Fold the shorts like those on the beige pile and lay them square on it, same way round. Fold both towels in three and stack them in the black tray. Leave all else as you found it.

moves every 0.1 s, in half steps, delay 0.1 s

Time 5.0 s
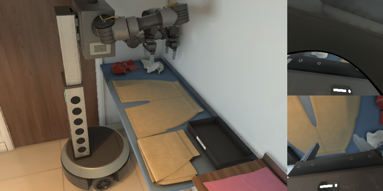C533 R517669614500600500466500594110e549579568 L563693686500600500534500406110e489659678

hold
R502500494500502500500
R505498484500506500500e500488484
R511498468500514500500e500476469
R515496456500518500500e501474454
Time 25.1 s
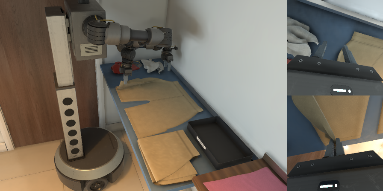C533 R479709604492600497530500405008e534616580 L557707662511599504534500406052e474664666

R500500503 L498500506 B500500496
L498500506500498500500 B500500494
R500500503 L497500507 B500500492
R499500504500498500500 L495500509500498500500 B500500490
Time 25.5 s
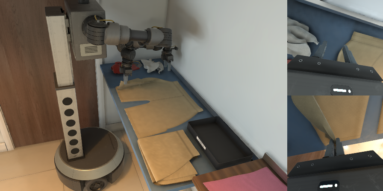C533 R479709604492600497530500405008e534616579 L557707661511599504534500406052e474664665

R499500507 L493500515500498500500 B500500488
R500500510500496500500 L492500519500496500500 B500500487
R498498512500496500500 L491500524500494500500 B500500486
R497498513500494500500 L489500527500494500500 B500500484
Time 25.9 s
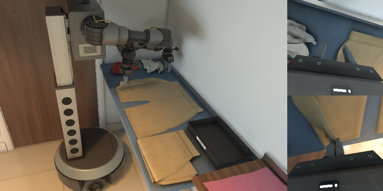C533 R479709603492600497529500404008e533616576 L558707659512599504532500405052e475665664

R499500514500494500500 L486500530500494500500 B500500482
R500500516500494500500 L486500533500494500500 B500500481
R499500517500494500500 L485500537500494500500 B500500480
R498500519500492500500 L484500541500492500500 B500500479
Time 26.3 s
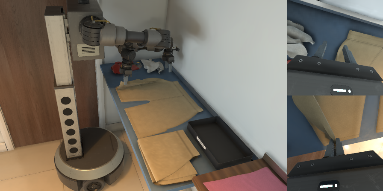C533 R479709602492600497527500404008e531616572 L559708657512599503531500405052e477668664

R499500520500492500500 L482500545500492500500 B500500478
R498500522500490500500 L481500546502492501500 B500500478
R498500522500490500500 L479500548502492501500 B500500477
R500500523501490498500 L481498549500490500500 B500500476
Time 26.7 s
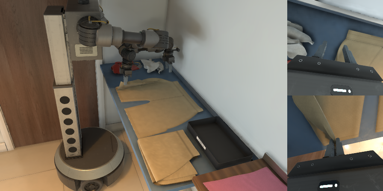C533 R479709601492600497527499404008e527616568 L559707656512599504530500405052e478671663

R500498523501492498500 L480500550500490500500 B500500476
R498498524500490500500 L480500550500490500500 B500500476
R500500526500490500500 L480500550500490500500 B500500476
R500500526500490500500 L479500555500490500500 B500500475
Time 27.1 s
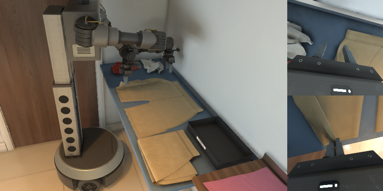C533 R479709601492600497527499404008e524615564 L560707655512599503530500405052e479674663

R498500524500490500500 L478500552502490501500 B500500476
R498500524500490500500 L480500553502488501500 B500500476
R497500526500490500500 L478500552500488500500 B500500476
R498500524500490500500 L478500552500490500500 B500500477
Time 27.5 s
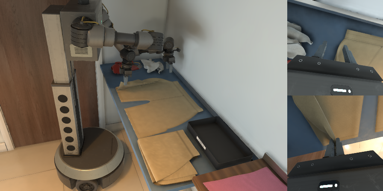C533 R479709601492600497526499403008e520615560 L560707655511599504530500405052e480677662

R498500524500490500500 L480500553500490500500 B500500479
R500500523500490500500 L480500550500490500500 B500500479
R500500523500492500500 L480500550500490500500 B500500480
R500498523500492500500 L481500546502492501500 B500500481
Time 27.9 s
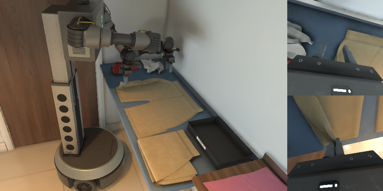C533 R479709601492600497527499404008e516615558 L560707655512599503530499405052e481680662

R498498522500492500500 L483500543502492501500 B500500483
R499500520500492500500 L484500541500492500500 B500500483
R498500519500492500500 L484500541500492500500 B500500485
R499500517501492498500 L485500537500494500500 B500500487
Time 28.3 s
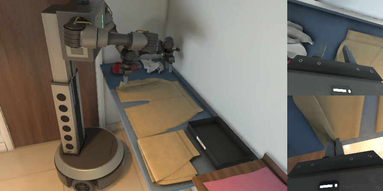C533 R479709601492600497527499404008e512615556 L559707656512599503531500405052e481682663

R500500516501494498500 L486500533500494500500 B500500488
R499500514500494500500 L488500531500494500500 B500500489
R498500512 L489500527500494500500 B500500492
R498498512500496500500 L491500524 B500500494
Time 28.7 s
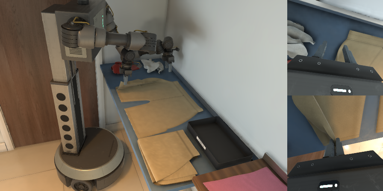C533 R479709602492600497528499404008e510615555 L559707658512599503532500405052e481683663

R500498510500496500500 L492500519500496500500 B500500496
R501500508500496500500 L493498515 B500500497
R501500506 L494500511
L495500509502498501500
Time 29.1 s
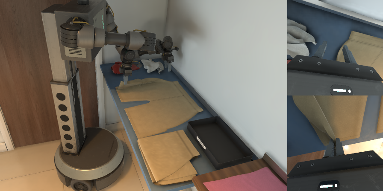C533 R479709603492600497529499404008e509614556 L558707660512599503533499405052e481684663

R499500502500498500500 L497500507
R499500502 L498500506500498500500
hold
L500500500
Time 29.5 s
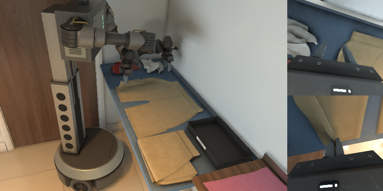C533 R479709604492600497530499405008e509614557 L557707661511599504534500406052e480684664

hold
hold
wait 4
L503502493
L507504485499500502500
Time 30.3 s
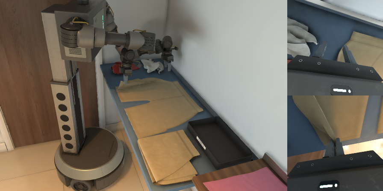C533 R479709604492600497530499405008e509614557 L558707661511599504534500406052e480684664

L510508475499500504500
L515510466499502504500
L520512457499502504500
L523514452498502506500
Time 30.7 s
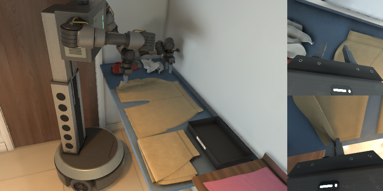C533 R479709604492600497530499405008e509614557 L560709656509600503533500406052e482683662

L523516449498502506500
L523516449498502506500
L524516448498502506500
L525516451498502506500
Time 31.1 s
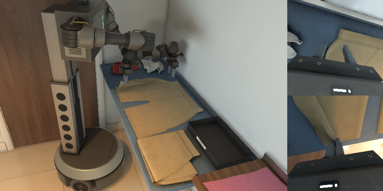C533 R479709604492600497530499405008e509614557 L565713646505600502532500405052e488679657

L521514455498500506500
L517512460497500503500
L514508470497500503500
L510506478
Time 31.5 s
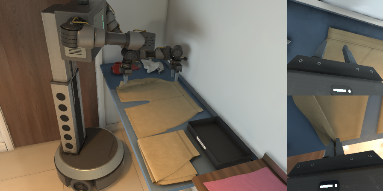C533 R479709604492600497530499405008e509614557 L569716637501600501532500405052e493675652

hold
L501500496500502500500
hold
hold
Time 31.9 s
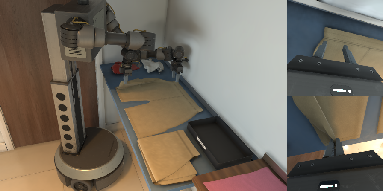C533 R479709604492600497530499405008e509614557 L570716635500600500531500405052e495673650

L500500500
L500502500
L502506501
L502514504
L502522507
L504526508
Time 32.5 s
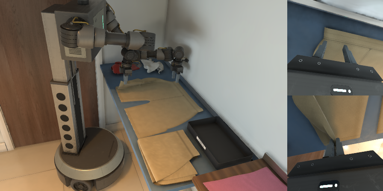C533 R479709604492600497530499405008e509614557 L570717635500600500531500405052e495673650

L504528508
L505524507
L503518505
L503508503
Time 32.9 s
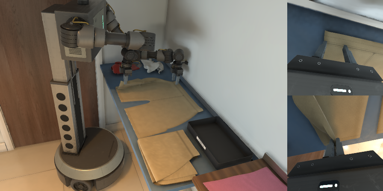C533 R479709604492600497530499405008e509614557 L571723637500600500531500405052e495673651

hold
L500500500
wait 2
L498502499
L498506499
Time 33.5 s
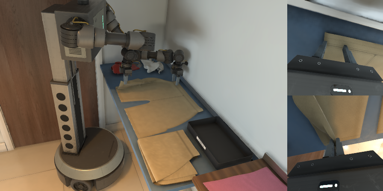C533 R479709604492600497530499405008e509614557 L571724637500600500531500405052e495673651

L500508500
L500508500
L500508500
L500508500
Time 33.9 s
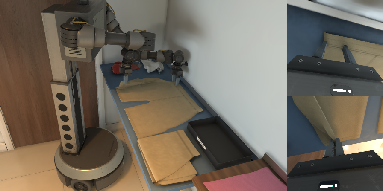C533 R479709604492600497530499405008e509614557 L571725637500600500531500405052e495673651

L500508500500500500497
L500508500
L500510500
L500500500
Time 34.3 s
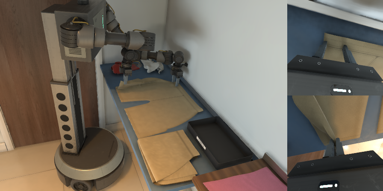C533 R479709604492600497530499405008e509614557 L571727637500600500531500405049e495673651

hold
hold
hold
hold
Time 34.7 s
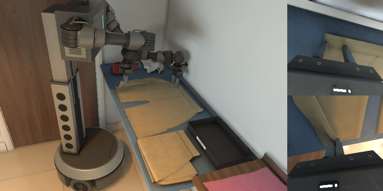C533 R479709604492600497530499405008e509614557 L571726637500600500531500405049e495673651

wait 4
L499504502
hold
L500506500
hold
L498506499500500500495
